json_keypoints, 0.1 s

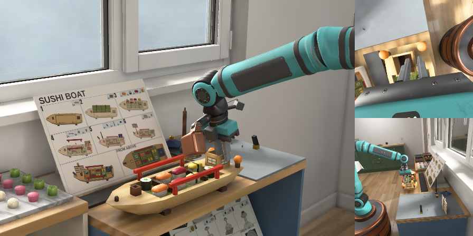R 620 -13 88, 3 -31 -95, -99 -11 0, 18. Camera -448 1062 596, 74 -62 -25, -64 -77 2
{"arm": {"points": [616.1, 24.6, 201.6, 639.1, -10.6, 87.7, 601.5, -14.8, 87.7]}}

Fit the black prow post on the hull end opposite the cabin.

{"arm": {"points": [615.8, 25.4, 206.5, 638.8, -9.6, 92.5, 601.3, -13.8, 92.5]}}
